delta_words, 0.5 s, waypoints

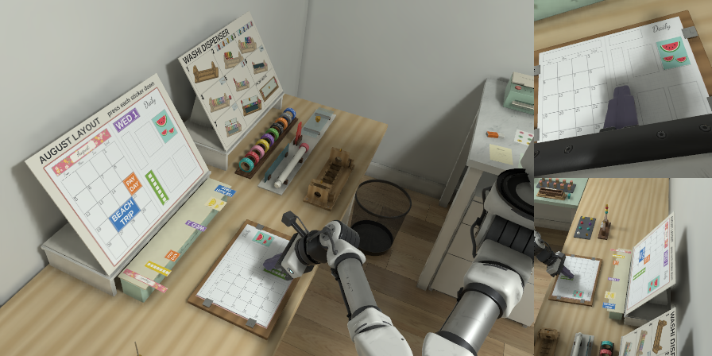R 63 871 705, -60 75 28, 43 0 90, 0. Camera 908, 4 65 76, 100 -7 0

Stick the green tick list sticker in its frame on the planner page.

R left 1 down 10 away 1 tipaway 0
